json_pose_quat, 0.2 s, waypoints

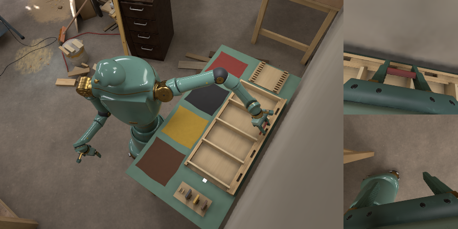R 341 -329 722, 0 0 -100, 0 -100 0, 110. L 122 856 948, 30 54 -78, 88 -48 1, 55. Base. Camera 793 481 2396, -44 -14 -89, -12 99 -9
{"right": {"position": [0.341, -0.329, 0.722], "rotation": [0.001, -1.000, 0.000, 0.000], "gripper": 0.110}, "left": {"position": [0.122, 0.856, 0.948], "rotation": [0.163, -0.811, -0.485, -0.285], "gripper": 0.055}, "base": [0.000, 0.000, 0.000]}

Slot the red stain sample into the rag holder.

{"right": {"position": [0.342, -0.329, 0.722], "rotation": [0.000, -1.000, 0.000, 0.000]}, "left": {"position": [0.110, 0.881, 0.940], "rotation": [0.167, -0.810, -0.485, -0.285], "gripper": 0.045}}
